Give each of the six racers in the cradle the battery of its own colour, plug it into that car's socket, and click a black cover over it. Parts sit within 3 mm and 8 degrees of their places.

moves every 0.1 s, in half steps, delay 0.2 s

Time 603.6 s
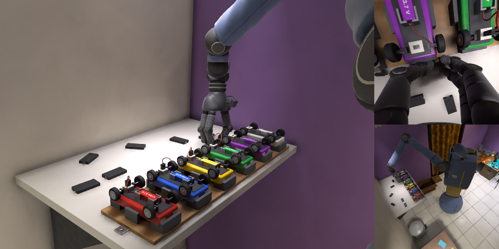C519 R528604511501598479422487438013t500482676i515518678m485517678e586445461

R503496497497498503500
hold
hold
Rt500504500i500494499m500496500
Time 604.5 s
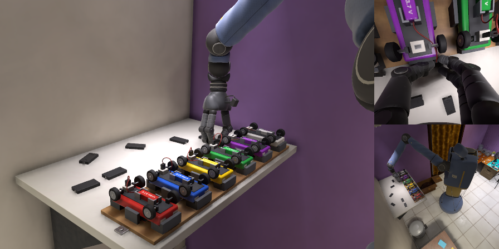C519 R528603510500597476424484437006t500485676i515513678m485513678e586445461

Rm500495500
Rt500501500i500499500m500500499
Rt500504499i500496499m500499499
Rt500503499i500497499m500501499
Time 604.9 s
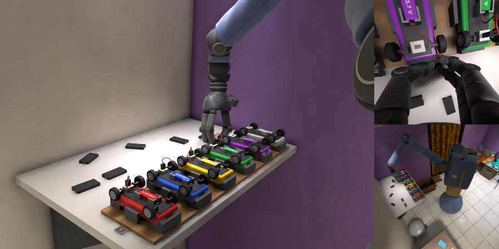C519 R528603510500597476424484437005t500484676i515514678m485509678e586445461

R502498499498500499500
R501498498499500498500
hold
R501496496501500498500
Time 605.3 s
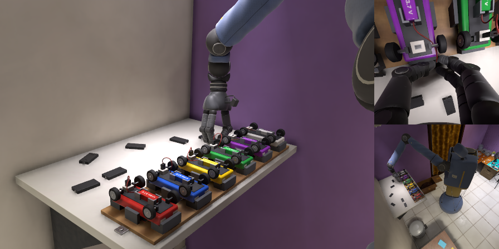C519 R528604510501597475424484438002t500486676i515513678m485509677e585446461

R501496496
hold
hold
hold
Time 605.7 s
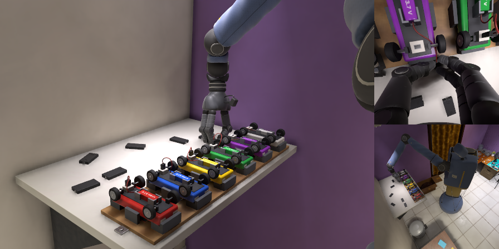C519 R528604510502597475423485437003t500486676i515513678m485509677e585446461

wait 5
Ri500497499
hold
R500496500m500499500
R500494500
R498488499t500502499
R498484499t500501500m500500501
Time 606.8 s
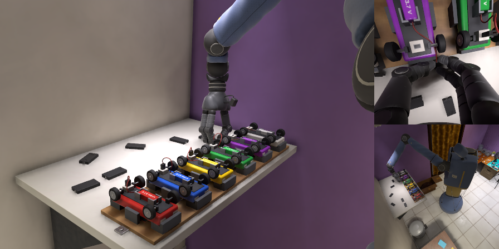C519 R528603510502597475423485437002t500486676i515513678m485509677e585446461

R500488500
hold
Rt500502500
R501496498
